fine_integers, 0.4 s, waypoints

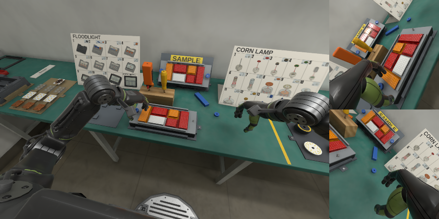R 465 -232 93, -1 0 -100, 97 23 -1, 57, tips 15 11 124, 23 83 125, 6 82 126, -10 40 66, -22 39 59. L 422 204 94, 5 9 -99, -89 46 0, 59, tips 15 -10 125, 24 -85 125, 6 -84 126, -10 -41 66, -21 -39 60. Base. Head 12 48. Camera 99 16 512, 65 14 -74, 21 -98 0
46467,-23188,9280,-19401,-24597,20,5654,1476,1094,12434,2347,8266,12514,637,8229,12566,-998,3999,6607,-2153,3870,5941,42245,20353,9446,-15869,26102,814,5927,1530,-1048,12473,2354,-8513,12541,626,-8435,12563,-1023,-4051,6615,-2143,-3930,5987,0,0,0,2104,8388

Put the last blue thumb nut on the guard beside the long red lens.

54890,-19268,7334,-19321,-24717,-74,5688,1482,1063,12434,2344,8294,12514,633,8244,12562,-1001,4004,6624,-2126,3865,5932,45063,22168,8128,-19811,24063,483,4037,1528,-2337,12370,2354,-7441,12555,625,-7277,12469,-1023,-4051,6516,-2143,-3930,5887,8,-4,1,2110,8386
